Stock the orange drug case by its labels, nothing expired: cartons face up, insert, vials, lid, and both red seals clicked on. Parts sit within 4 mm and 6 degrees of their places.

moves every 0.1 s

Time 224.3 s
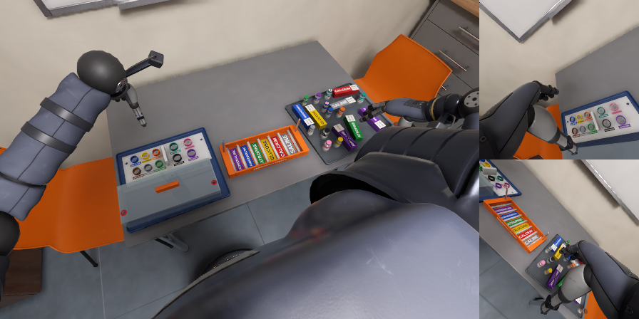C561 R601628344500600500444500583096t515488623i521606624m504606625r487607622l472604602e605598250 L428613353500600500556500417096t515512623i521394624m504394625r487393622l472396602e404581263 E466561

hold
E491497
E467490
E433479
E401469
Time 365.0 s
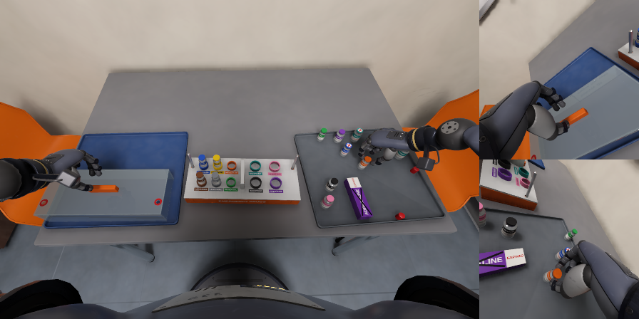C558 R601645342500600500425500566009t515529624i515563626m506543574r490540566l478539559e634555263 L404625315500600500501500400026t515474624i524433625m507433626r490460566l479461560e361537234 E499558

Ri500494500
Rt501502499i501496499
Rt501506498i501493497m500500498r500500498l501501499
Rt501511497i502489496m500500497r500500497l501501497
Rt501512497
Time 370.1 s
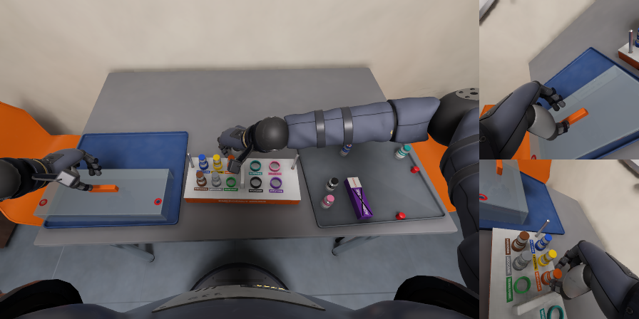C558 R494636338497600504424496565011t515528624i515563626m506545563r490543556l478542551e590564310 L404625315500600500501500400026t515474624i524433625m507433626r490460566l479461560e361537234 E499558

Rt500499500m500499504r500498506l501498505
Rm500499508r500499504l500499504
Rm500500505l500499503
R500498500r500500502l500500502
R500489500m500500502
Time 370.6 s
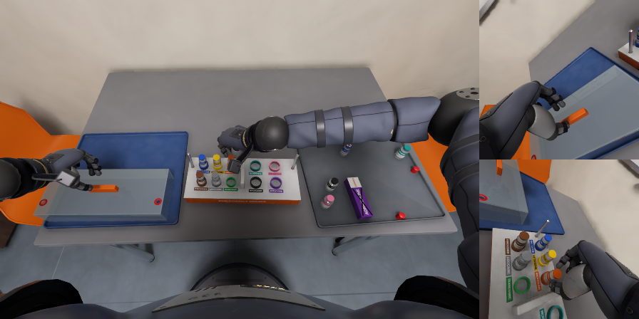C558 R494636338497600503424496565014t515527624i515567626m506544571r490541561l478539556e590564310 L404625315500600500501500400026t515474624i524433625m507433626r490460566l479461560e361537234 E499558

R503479501m500500502r500500502l501500502
R518476508m500500502r500500502
R534479515m500500502r500500502l500500502
R545487519499500500500r500500502l500500502e531476485
R548494521e530479483
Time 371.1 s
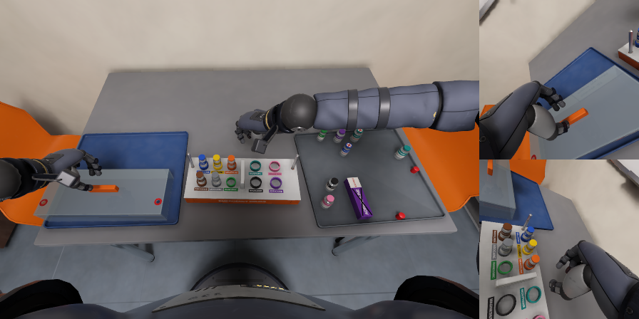C558 R506626343497600503424496565014t515527624i515567626m507543573r490541565l478539559e601554306 L404625315500600500501500400026t515474624i524433625m507433626r490460566l479461560e361537234 E499558

R549500522499501499500r500499501e526485483
R548504521r500499501e523489483
R548506521499500499500e519489485
R549508521
R549509522
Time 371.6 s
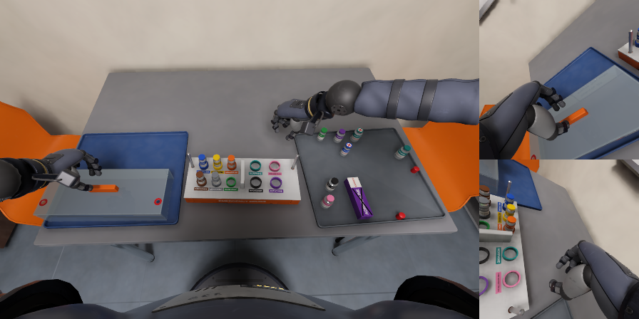C558 R536628356498600502425498566014t515527624i515567626m507543574r490540566l478539560e612548297 L404625315500600500501500400026t515474624i524433625m507433626r490460566l479461560e361537234 E499558

R548509522500500499500
R548510521
R548510520499500499500
R547510521
R546510520
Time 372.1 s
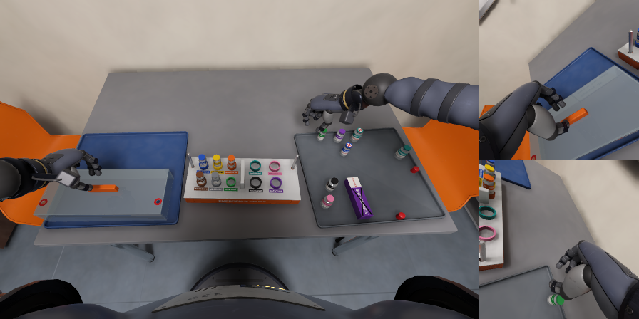C558 R561634367499600500425499566014t515527624i515567626m507543574r490540566l478539560e618553291 L404625315500600500501500400026t515474624i524433625m507433626r490460566l479461560e361537234 E499558

R540508517e501511498
R532506514500499499500
R517503508
R505501502
hold
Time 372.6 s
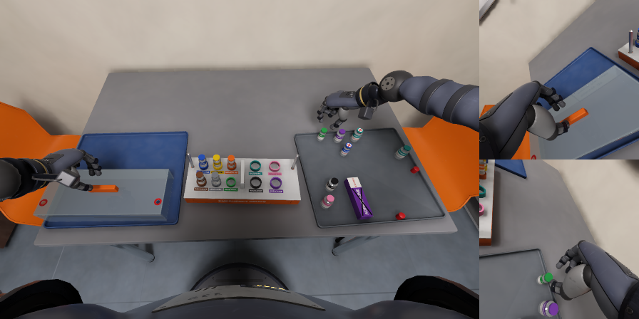C558 R573636372500600500424500566014t515527624i515567626m507543574r490540566l478539560e618557290 L404625315500600500501500400026t515474624i524433625m507433626r490460566l479461560e361537234 E499558

hold
R501505499t500498500i500502499
R502511499
R501515499i500502500
R500516499t500499500
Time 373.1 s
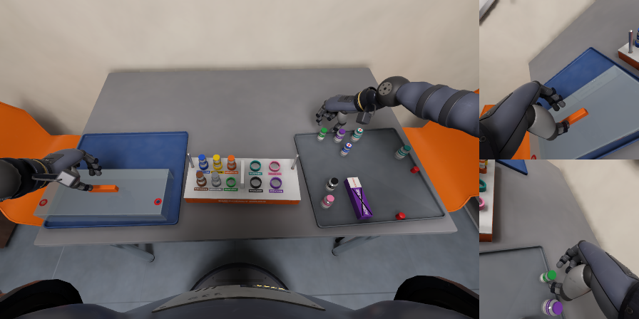C558 R573641371500600500424500566017t515525624i515570625m507543574r490540566l478539560e618559290 L404625315500600500501500400026t515474624i524433625m507433626r490460566l479461560e361537234 E499558

R499515499
R500511500
R500506500
R500502500
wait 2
Rt500504500i500494500
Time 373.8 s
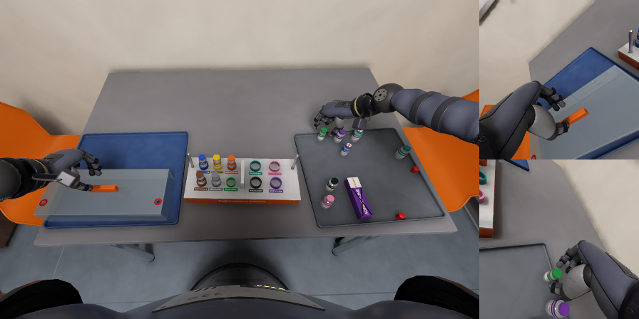C558 R573645371500600500424500566017t515525624i515570626m507543574r490540566l478539560e617562290 L404625315500600500501500400026t515474624i524433625m507433626r490460566l479461560e361537234 E499558

hold
Rt500504500i500494500
Rt500504500i501494500
Ri501494500
Rt500503500i501494500
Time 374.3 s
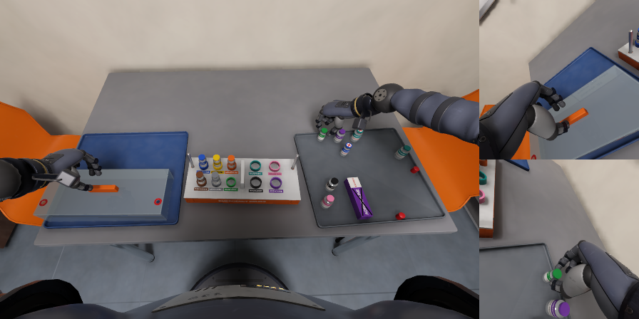C558 R573645371500600500424500566008t515530624i516562626m507543574r490540566l478539560e617562290 L404625315500600500501500400026t515474624i524433625m507433626r490460566l479461560e361537234 E499558

Rt500501500i500497499
Rt501506498i501493497m500500499r500500499l501500499
Rt501511497i501490496m500500497r500500497l501500497
Rt501512497
R500495500t501512497i502490497m500500497r500500497l501500497
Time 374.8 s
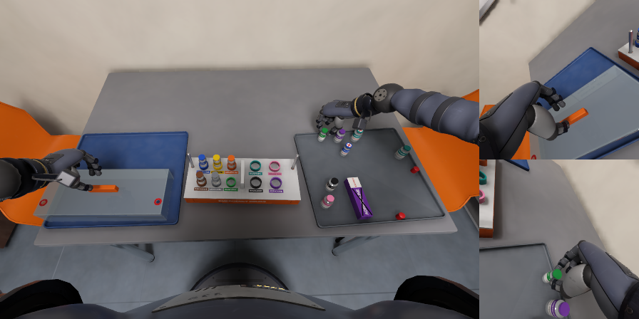C558 R573645371500600500424500566006t515530624i516559625m507543571r490540563l479539557e617562290 L404625315500600500501500400026t515474624i524433625m507433626r490460566l479461560e361537234 E499558

R500485500m500500497r500500497l501500497
R495474497500501500500t501511497m500500497
R485466491m500500497r500500497l500500498e508475496
R475464485500501500500m500500497r500501497l500500498
R468466481500502500500
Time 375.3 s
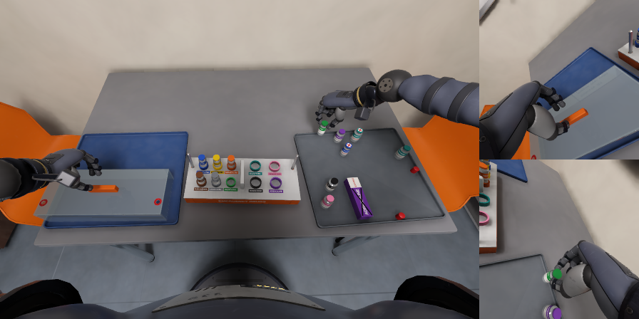C558 R567631368500600501425500567006t515531624i516560625m507544567r490540559l479539554e620553288 L404625315500600500501500400026t515474624i524433625m507433626r490460566l479461560e361537234 E499558

R464471478500502501500m500500497r500501498l500501498
R462475477500503501500
R460480475e498481502
R458483474500503501500m500501498r500501499l500501499
R458486474
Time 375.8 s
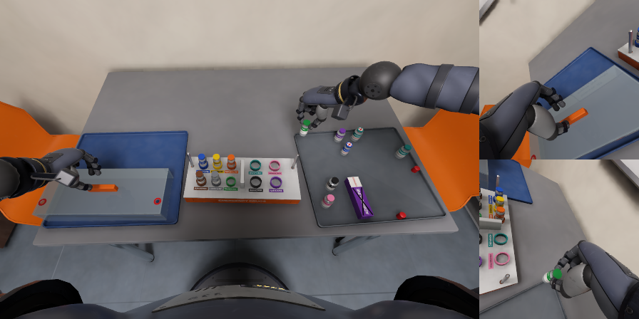C558 R548618356500600501428499569006t515531624i516560625m507544564r490541557l479540552e620542289 L404624315500600500501500400026t515474624i524433625m507433626r490460566l479461560e361537234 E499558

R457489474499503501500
R457492474500503501500r499501499l500501499
R457495474500503501500
R456498474500503501500
R456502473500503500500
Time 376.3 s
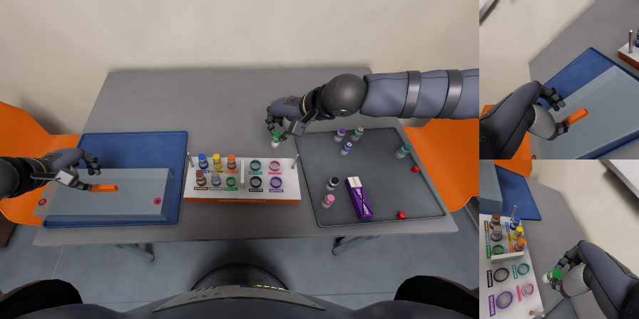C558 R523614341498600502432498573006t515531624i516560625m507545563r490542556l478542551e613543296 L404624315500600500501500400026t515474624i524433625m507433626r490460566l479461560e361536234 E499558

R457506473500503500500e471510525
R457510474500503501500
R459515475500503501500
R462522476500503501500
R469525481501502501500
